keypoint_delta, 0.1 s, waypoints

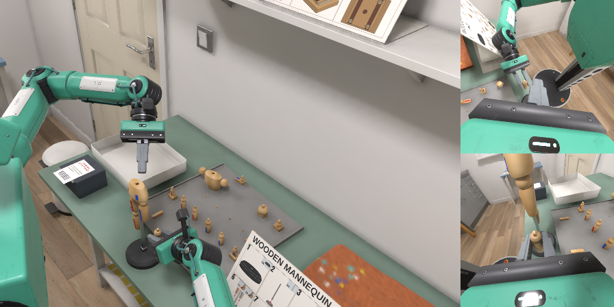R -154 871 788, -62 42 66, 74 2 68, 21. L -190 686 846, 5 64 -77, -100 -3 -8, 0. Base. Camera 1795, 3 60 80, 100 -5 0

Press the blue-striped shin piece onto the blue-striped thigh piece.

R486511510517498516486496487 L498518496497487490497486489 B500499500
